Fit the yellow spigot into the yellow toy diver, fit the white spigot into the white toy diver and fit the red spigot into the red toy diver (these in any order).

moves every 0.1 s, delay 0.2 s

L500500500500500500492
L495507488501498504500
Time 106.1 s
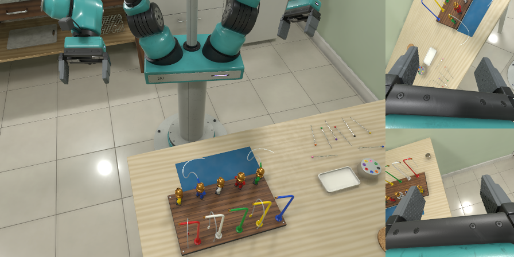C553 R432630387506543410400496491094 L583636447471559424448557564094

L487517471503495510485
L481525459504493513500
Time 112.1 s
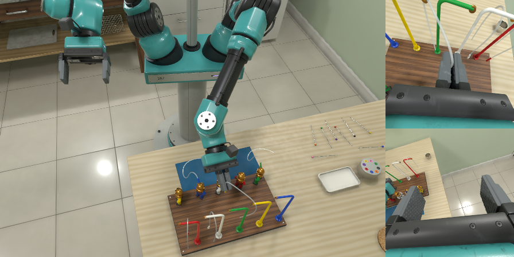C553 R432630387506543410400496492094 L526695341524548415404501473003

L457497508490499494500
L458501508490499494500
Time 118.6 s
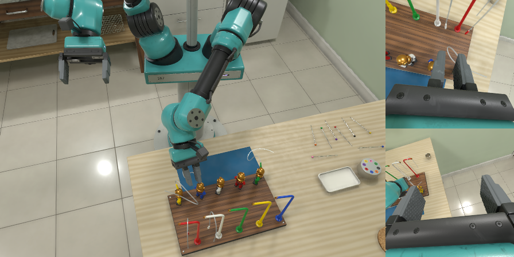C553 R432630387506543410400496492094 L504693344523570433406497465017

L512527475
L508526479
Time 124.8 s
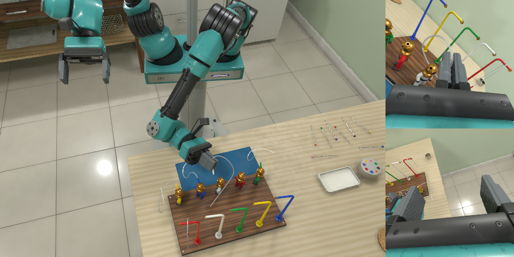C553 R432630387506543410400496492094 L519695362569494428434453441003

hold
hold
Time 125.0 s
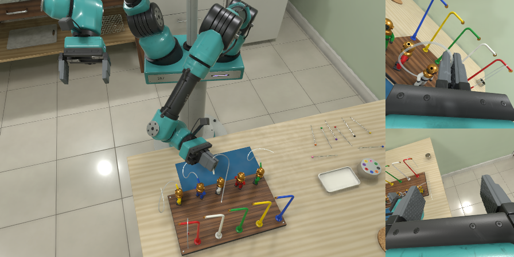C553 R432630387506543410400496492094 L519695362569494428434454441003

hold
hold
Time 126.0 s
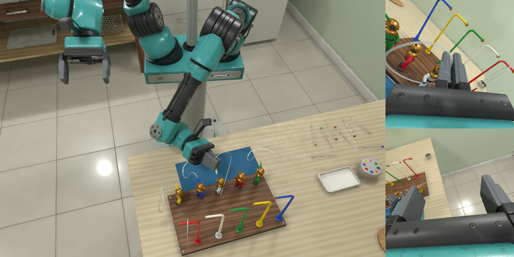C553 R432630387506543410400496492094 L522699364569489429434452443004

L502506496499500500500
L501504495499500500500
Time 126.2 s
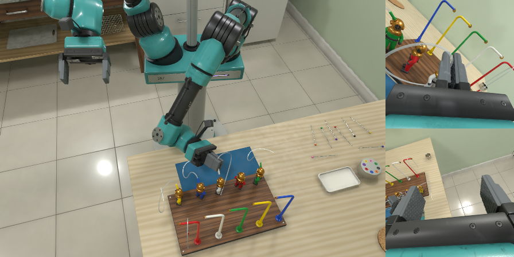C553 R432630387506543410400496492094 L523701365569486429433451444004

L501504495
L501503495
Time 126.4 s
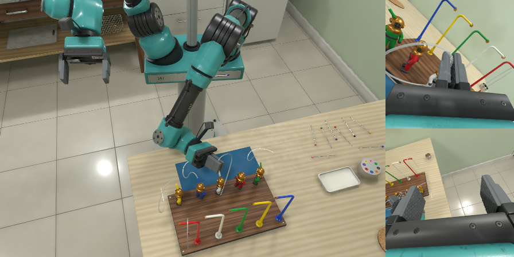C553 R432630387506543410400496492094 L524702364569485430433450444004

L501503495499500499500
L501504494499499499500
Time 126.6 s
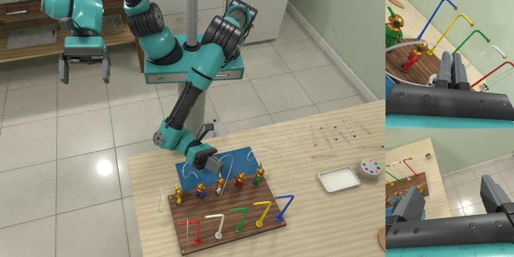C553 R432630387506543410400496492094 L524703363570485430433450444003

L502504493499500499500
L503504492502503502500
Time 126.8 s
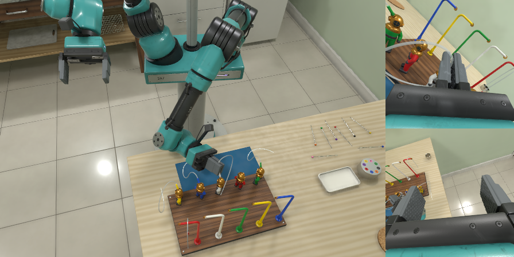C553 R432630387506543410400496492094 L524703363570483431433451444003

L503503492505505505500
hold
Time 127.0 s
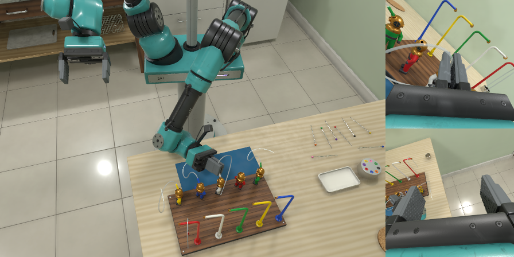C553 R432630387506543410400496492094 L524703363570482431433451444004

L501501497500500500500
L501501497498499499500
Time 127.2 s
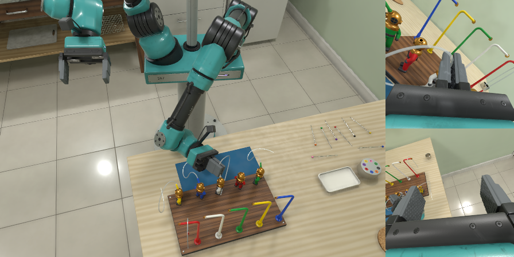C553 R432630387506543410400496492094 L525704362569487429433450445003

hold
hold
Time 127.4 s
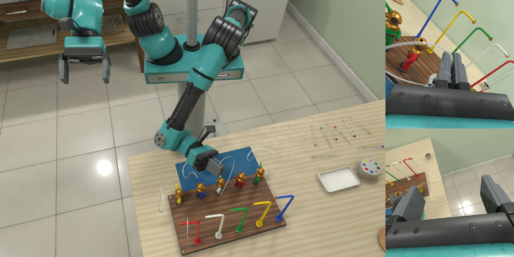C553 R432630387506543410400496492094 L525704362569487429433450444003

L501501496
hold
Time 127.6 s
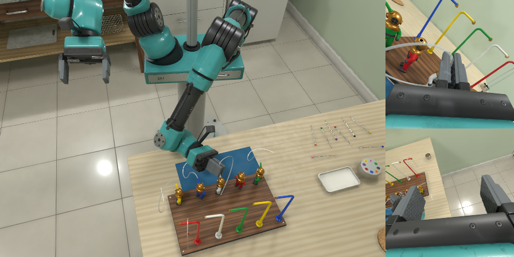C553 R432630387506543410400496492094 L525704362569486429434450445003

L501501497
L500501498
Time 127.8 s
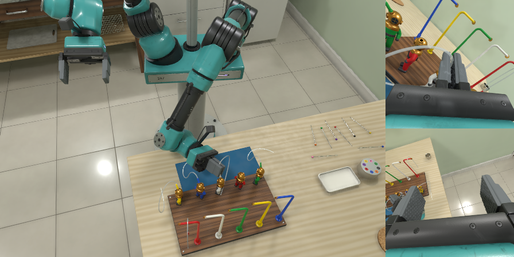C553 R432630387506543410400496492094 L525704362569486429434450444003

L500500499
L500500500
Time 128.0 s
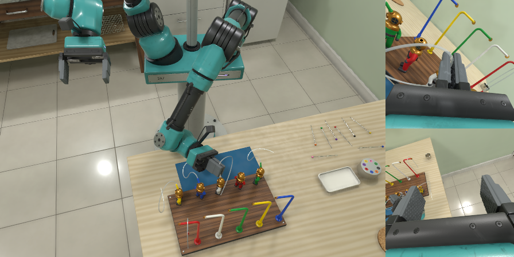C553 R432630387506543410400496492094 L525704362569486429434450445003

hold
hold
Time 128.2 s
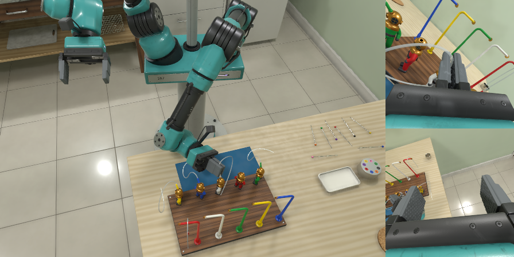C553 R432630387506543410400496492094 L525704362569486429433450445003

hold
hold
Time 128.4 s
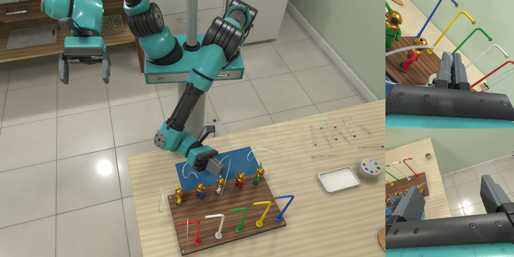C553 R432630387506543410400496492094 L525704362569486429433450445003

hold
hold
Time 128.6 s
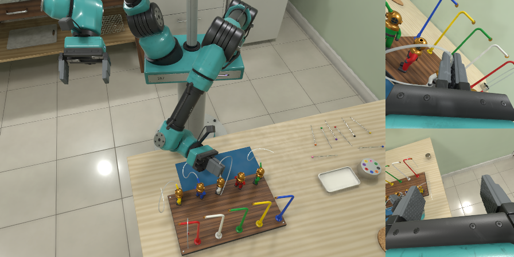C553 R432630387506543410400496492094 L525704362569486429433450445003

L500500500500500500514
hold
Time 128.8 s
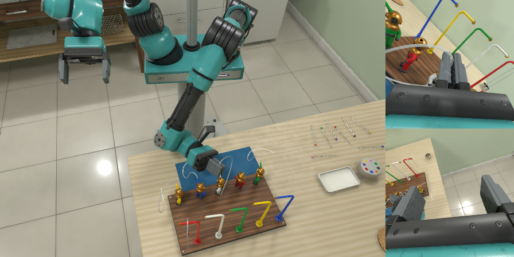C553 R432630387506543410400496492094 L525704362569486429433450445003

hold
hold
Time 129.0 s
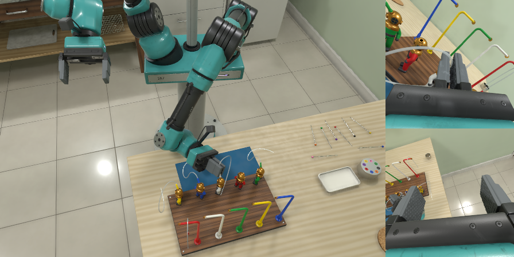C553 R432630387506543410400496492094 L525704362569486429433450445010

L498499501501500500500
L490496510505502500500
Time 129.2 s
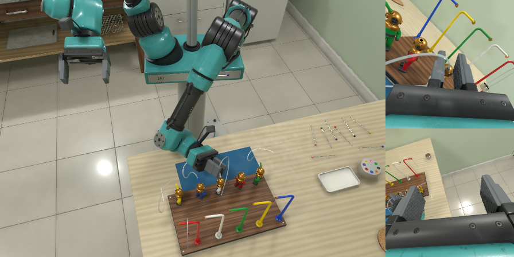C553 R432630387506543410400496492094 L525704362569486429433450445017

L481492518509505500500
L481489517513507501500
